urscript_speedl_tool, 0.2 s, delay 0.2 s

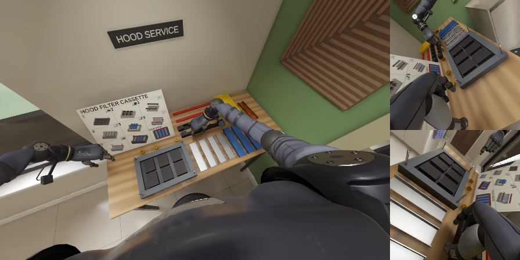R 20 690 404, -1 100 -1, -93 -1 -37, 26, tips 15 19 124, 15 75 125, 6 44 74, -10 40 66, -21 39 60. L -433 611 198, 0 100 0, -93 0 -38, 40, tips 15 -9 124, 15 -84 126, 6 -44 74, -10 -40 66, -21 -39 60. Base. Head -18 58. Camera 748, 0 85 53, 100 0 0

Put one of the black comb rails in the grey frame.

speedl(in_tool([-0.068, -0.079, 0.000, 0.03, -0.01, 0.05]), a=5) # right
rq_move(185) # right
set_thumb([0.000, 0.000, 0.000]) # right
set_index([0.000, 0.000, 0.000]) # right
set_middle([0.000, 0.000, 0.000]) # right
set_ring([0.000, 0.000, 0.000]) # right
set_little([0.000, 0.000, 0.000]) # right
speedl(in_tool([0.000, 0.000, 0.000, 0.00, 0.00, 0.00]), a=5) # left
rq_move(150) # left
set_thumb([0.000, 0.000, 0.000]) # left
set_index([0.000, 0.000, 0.000]) # left
set_middle([0.000, 0.000, 0.000]) # left
set_ring([0.000, 0.000, 0.000]) # left
set_little([0.000, 0.000, 0.000]) # left
set_base([0.000, 0.000, 0.00])
set_head([0.00, 0.00])
